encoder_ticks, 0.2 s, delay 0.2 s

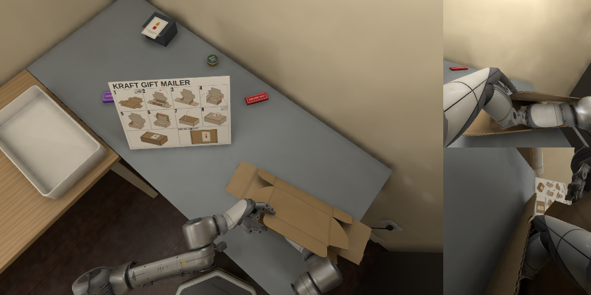R joints 15 30 -50 106 15 -39 -36, 582 -78 12, 66 -6 -75, 10 100 1, 56, tips 11 2 134, 12 101 135, 7 47 79, -11 44 71. L joints 5 30 -41 120 15 -28 71, 521 30 148, 12 -85 -51, -98 0 -22, 22, tips 15 -26 131, 17 -82 135, 7 -48 71, -11 -46 63. Torso joints 835. Base. Camera 394 119 1026, 32 16 -93, 42 -91 -2
2223,2385,1478,3250,2219,1600,1637,56,11,2,134,12,101,135,7,47,79,-11,44,71,2103,2394,1585,3414,2219,1727,2861,22,15,-26,131,17,-82,135,7,-48,71,-11,-46,63,835,0,0,2048

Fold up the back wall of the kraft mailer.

2227,2388,1473,3243,2234,1596,1637,59,10,1,134,16,102,135,7,47,79,-11,44,71,2281,2420,1603,3337,2349,1680,2891,39,12,-11,133,16,-91,135,7,-48,75,-11,-45,66,835,0,0,2048
